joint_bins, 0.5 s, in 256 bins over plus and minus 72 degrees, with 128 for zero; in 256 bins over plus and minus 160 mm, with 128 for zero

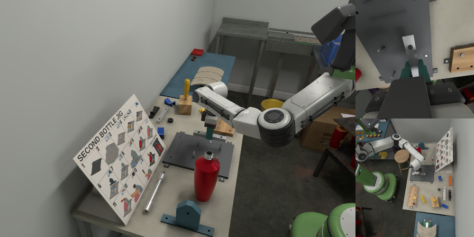R joints -54 69 98 95 -68 -84 -43, 778 10 84, 0 0 -100, 0 -100 0, 21. Torso joints 495. Base. Camera 687 931 797, 21 -80 -57, -96 -29 4

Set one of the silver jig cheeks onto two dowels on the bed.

126 126 130 128 130 130 129 0 129 128 128 128
